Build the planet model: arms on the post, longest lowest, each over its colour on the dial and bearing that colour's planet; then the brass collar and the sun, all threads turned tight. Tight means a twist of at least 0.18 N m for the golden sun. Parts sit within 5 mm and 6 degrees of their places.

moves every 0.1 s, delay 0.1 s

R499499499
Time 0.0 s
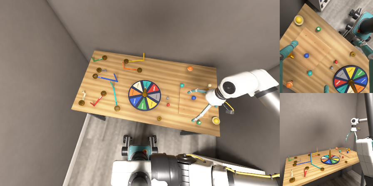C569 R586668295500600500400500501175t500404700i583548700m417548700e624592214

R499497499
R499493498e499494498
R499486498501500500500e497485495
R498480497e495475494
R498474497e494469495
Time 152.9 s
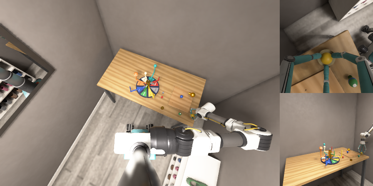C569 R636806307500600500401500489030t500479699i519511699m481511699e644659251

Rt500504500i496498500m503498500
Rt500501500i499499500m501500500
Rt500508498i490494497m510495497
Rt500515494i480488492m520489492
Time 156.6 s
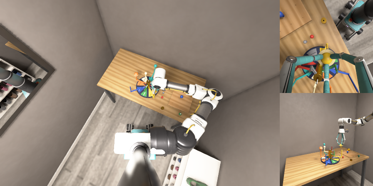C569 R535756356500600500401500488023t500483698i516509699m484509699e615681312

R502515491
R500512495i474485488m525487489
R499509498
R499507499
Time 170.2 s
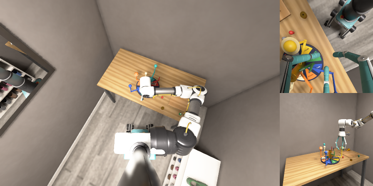C569 R512763342500600501401500488042t500473699i524514699m476514699e601690319

R568517460
R569518463
R571518466
R572519468
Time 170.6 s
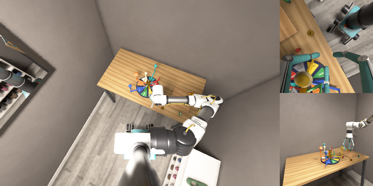C569 R534769329500600500401500488042t500473699i524514699m476514699e621687301

R573519472
R573519474
R574519477
R575520480
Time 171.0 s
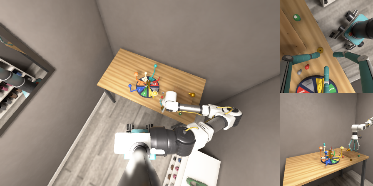C569 R558776320500600500401500488042t500473699i524514699m476514699e636679279

R576521483
R576522485
R575524488
R570526490
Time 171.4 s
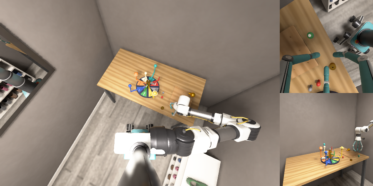C569 R583784314500600500401500488042t500473699i524514699m476514699e643667261

R553527494
R533527496
R515519498
hold
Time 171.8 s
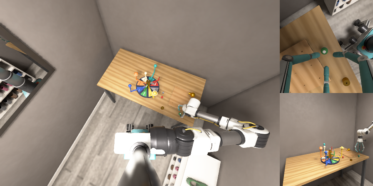C569 R603793312500600500401500488042t500473699i524514699m476514699e644662255

hold
hold
R499499499
hold
R499506499
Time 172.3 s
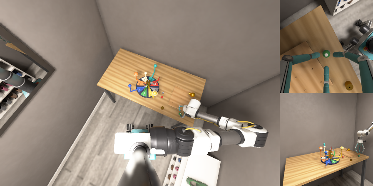C569 R604796312500600500401500488042t500473699i524514699m476514699e644663255

R499519500
R499530500
R499534499
R499528498
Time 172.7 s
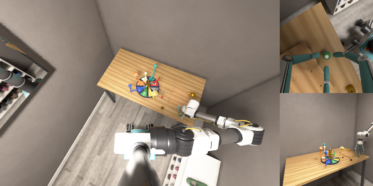C569 R604802312500600500401500488042t500473699i524514699m476514699e643666257

R499516499
Rt500505500i496498500m504498500
hold
Rt500505500m504498500
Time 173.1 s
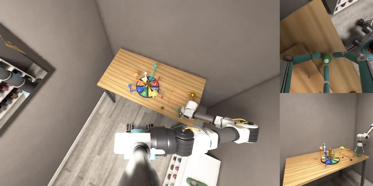C569 R604808312500600500401500488037t500476699i522513699m478513699e642670260

Rt500505500i497498500m504497500
Rt500505500i497498500m504497500
Rt500505500i497498500m504498500
Rt500505500i497498500m504498500
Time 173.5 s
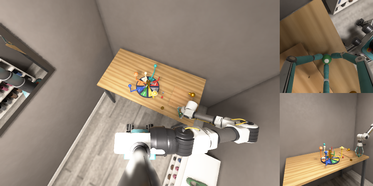C569 R604808312500600500401500488026t500482699i518510699m483509699e642670260

Rt500505500i497498500m504498500
Rt500501500i499500500m502499500
Rt500507497i491495497m510494496
Rt500514494i482490493m518489492
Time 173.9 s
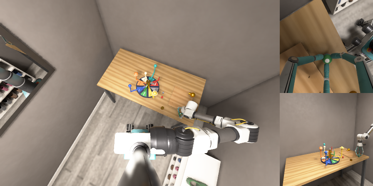C569 R604808312500600500401500488022t500485700i517510699m485509700e642670260

Rt500518493i478487491m522486490
R498493499t500516494i478487491
R497483499
R486471500
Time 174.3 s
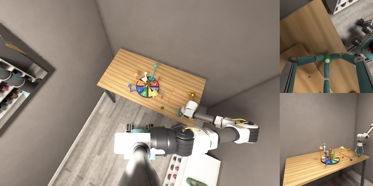C569 R604806312500600500401500488019t500486698i516509699m486509699e642669259

R468461501
R449456504
R436455508e498503515
R430456512
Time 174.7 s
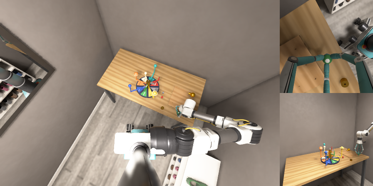C569 R593795313500600500401500488019t500486698i516509699m486509699e643667259

R428458515
R428460518
R429461522
R430462527
